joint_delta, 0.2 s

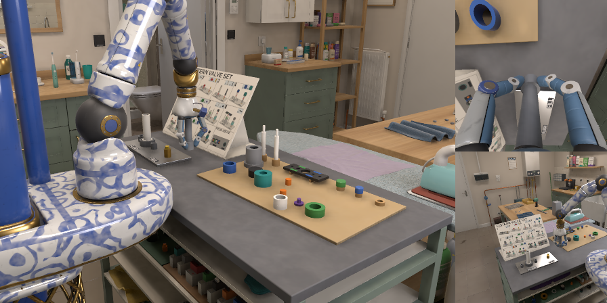R joints -3 24 35 118 -20 44 -103, 397 208 91, 1 0 -100, -88 47 -1, 25, tips 0 -21 146, 17 9 146, -18 10 146. Torso joints 585. Base. Camera -250 -947 503, 54 78 -32, 82 -57 0

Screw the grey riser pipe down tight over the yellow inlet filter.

R444542538441462535441485t500516493i482488489m520489489 B500500500
